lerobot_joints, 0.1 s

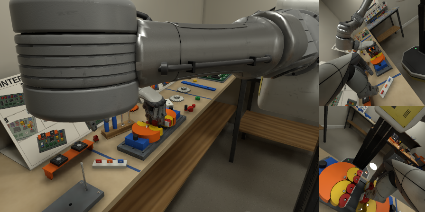R joints 69 14 -67 87 106 -98 -92, 470 86 76, -1 0 -100, -100 2 1, 13, tips 15 30 134, 17 69 136, 7 49 68, -11 45 61. L joints 56 90 -61 121 121 -54 -52, 499 330 184, 0 0 -100, -9 100 0, 21, tips 14 -25 134, 17 -77 136, 7 -47 80, -11 -44 71. Torso joints 735. Base. Camera 44 745 533, 47 -76 -45, -85 -52 0
{"right_j1.pos": 69.4, "right_j2.pos": 13.6, "right_j3.pos": -66.5, "right_j4.pos": 86.9, "right_j5.pos": 106.5, "right_j6.pos": -98.0, "right_j7.pos": -92.5, "right_grip.pos": 12, "right_thumb_x.pos": 15.2, "right_thumb_y.pos": 30.0, "right_thumb_z.pos": 133.9, "right_index_x.pos": 16.7, "right_index_y.pos": 69.1, "right_index_z.pos": 135.5, "right_middle_x.pos": 7.5, "right_middle_y.pos": 48.7, "right_middle_z.pos": 68.3, "right_ring_x.pos": -10.8, "right_ring_y.pos": 45.5, "right_ring_z.pos": 60.9, "left_j1.pos": 56.4, "left_j2.pos": 90.4, "left_j3.pos": -60.6, "left_j4.pos": 121.3, "left_j5.pos": 121.2, "left_j6.pos": -53.7, "left_j7.pos": -51.9, "left_grip.pos": 20, "left_thumb_x.pos": 14.3, "left_thumb_y.pos": -24.6, "left_thumb_z.pos": 133.9, "left_index_x.pos": 16.5, "left_index_y.pos": -77.2, "left_index_z.pos": 135.8, "left_middle_x.pos": 6.8, "left_middle_y.pos": -46.7, "left_middle_z.pos": 79.7, "left_ring_x.pos": -10.6, "left_ring_y.pos": -43.7, "left_ring_z.pos": 71.3, "t1.pos": 734.5, "forward.pos": 0.0, "left.pos": 0.0, "turn_left.pos": 0.0}

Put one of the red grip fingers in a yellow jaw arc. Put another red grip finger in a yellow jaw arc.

{"right_j1.pos": 69.4, "right_j2.pos": 13.6, "right_j3.pos": -66.5, "right_j4.pos": 86.9, "right_j5.pos": 106.5, "right_j6.pos": -98.0, "right_j7.pos": -92.5, "right_grip.pos": 13, "right_thumb_x.pos": 15.2, "right_thumb_y.pos": 29.1, "right_thumb_z.pos": 133.9, "right_index_x.pos": 16.8, "right_index_y.pos": 68.8, "right_index_z.pos": 135.2, "right_middle_x.pos": 7.4, "right_middle_y.pos": 48.7, "right_middle_z.pos": 68.2, "right_ring_x.pos": -10.8, "right_ring_y.pos": 45.0, "right_ring_z.pos": 60.8, "left_j1.pos": 56.4, "left_j2.pos": 90.4, "left_j3.pos": -60.6, "left_j4.pos": 121.3, "left_j5.pos": 121.2, "left_j6.pos": -53.7, "left_j7.pos": -51.9, "left_grip.pos": 20, "left_thumb_x.pos": 14.2, "left_thumb_y.pos": -23.8, "left_thumb_z.pos": 133.8, "left_index_x.pos": 15.6, "left_index_y.pos": -76.5, "left_index_z.pos": 135.7, "left_middle_x.pos": 6.7, "left_middle_y.pos": -46.6, "left_middle_z.pos": 79.8, "left_ring_x.pos": -10.6, "left_ring_y.pos": -43.7, "left_ring_z.pos": 71.4, "t1.pos": 734.5, "forward.pos": 0.0, "left.pos": 0.0, "turn_left.pos": 0.0}
